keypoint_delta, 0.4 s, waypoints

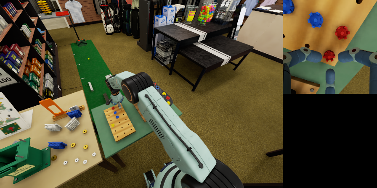R -193 738 520, 0 100 -1, -42 1 91, 33, tips 0 -25 133, 21 12 132, -21 13 133. Base. Camera 773, 0 76 66, 100 0 0

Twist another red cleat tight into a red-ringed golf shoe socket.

R500519500500500500500500500t500500500i500500501m500501500
